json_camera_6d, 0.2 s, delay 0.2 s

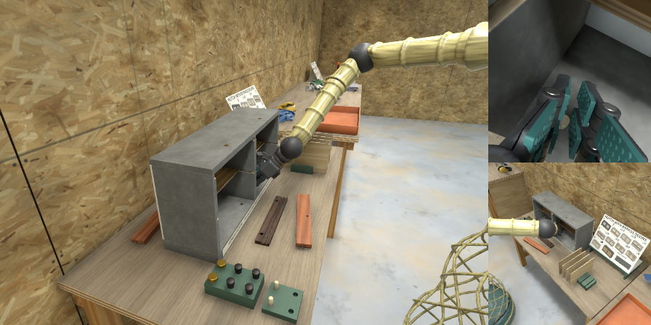R 22 87 1142, -69 62 37, 13 -40 91, 10. Base. Camera 632, -1 -91 -42
{"arm": {"position": [0.022, 0.087, 1.142], "rotation": [-0.713, -0.673, -0.198, 0.130, -0.403, 0.906], "gripper": 0.010}, "base": [0.000, 0.000, 0.000]}

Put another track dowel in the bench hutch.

{"arm": {"position": [0.022, 0.095, 1.145], "rotation": [-0.712, -0.674, -0.198, 0.129, -0.403, 0.906], "gripper": 0.000}, "base": [0.000, 0.000, 0.000]}
